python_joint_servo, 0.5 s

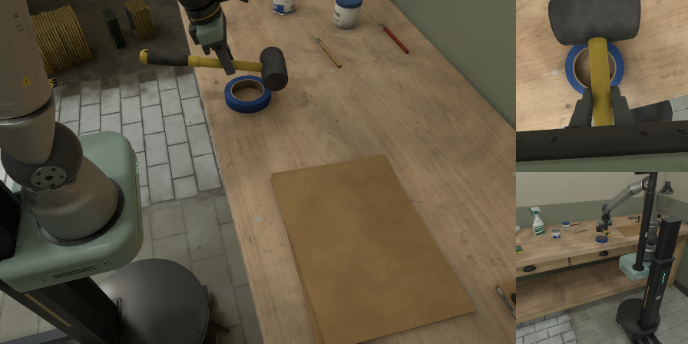R joints -13 6 27 125 -24 41 67, 393 219 989, 28 -6 -96, -18 -98 0, 23. Torso joints 485. Base. Camera 286 -481 1494, 14 60 -78, 97 -25 -2
arm.servo_j([-0.234, 0.107, 0.463, 2.189, -0.422, 0.715, 1.176])
arm.gripper.move(0.023)
torso.move(0.485)
base.move(0.000, 0.000, 0.000)

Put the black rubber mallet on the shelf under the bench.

arm.servo_j([-0.237, 0.100, 0.464, 2.193, -0.431, 0.713, 1.186])
arm.gripper.move(0.012)
base.move(-0.065, 0.000, 0.002)
